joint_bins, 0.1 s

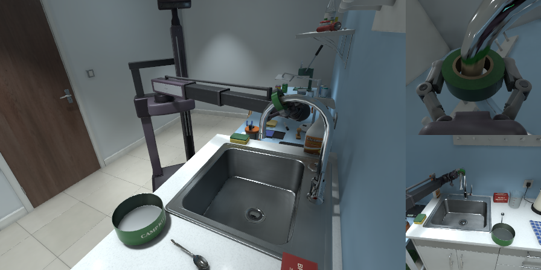R joints -26 263 259 -116 -87 35, 1036 285 340, 43 -79 44, 66 -5 -75, 61. Torso joints 665. Camera 1548 -78 525, -88 20 -43, 26 96 -8

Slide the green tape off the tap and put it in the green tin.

128 128 128 133 123 141 186 128
